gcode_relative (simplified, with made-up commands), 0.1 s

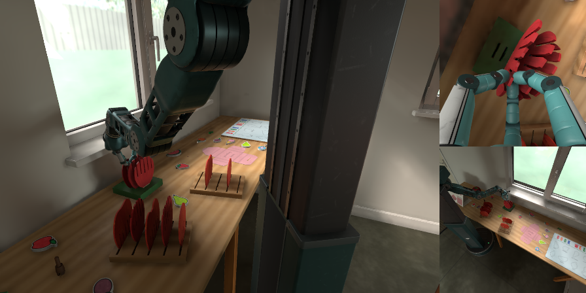R 345 -551 910, -21 -31 -93, -85 53 1, 5, tips 0 -15 152, 8 5 151, -8 5 150. Base. Camera 122 406 1353, -15 -91 -38, -99 16 1

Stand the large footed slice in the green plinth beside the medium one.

G91 G1 X-0.1 Y0.1 Z6.6 A0.0 B0.0 C0.0 S5.5
M100 (thumb) 0.0 -1.6 -1.2
M100 (index) 1.1 0.6 -0.2
M100 (middle) -1.8 0.8 -0.1
